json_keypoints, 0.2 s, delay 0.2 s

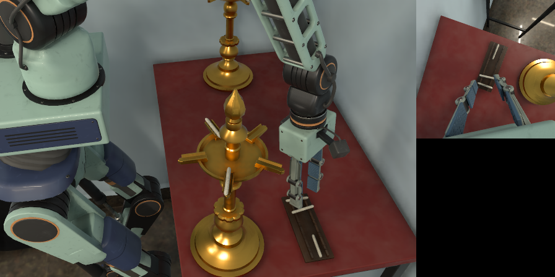R 474 -177 793, 9 -14 -99, -82 -58 0, 48. Base. Camera 193 -650 1466, 12 69 -71, 99 -17 0
{"arm": {"points": [462.9, -160.2, 911.5, 501.8, -157.0, 793.1, 446.5, -196.0, 793.2]}, "base": [0.0, 0.0, 0.000]}

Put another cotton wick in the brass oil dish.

{"arm": {"points": [455.5, -148.8, 919.6, 480.3, -141.9, 801.1, 465.5, -173.7, 801.3]}, "base": [-0.1, -0.1, 0.000]}
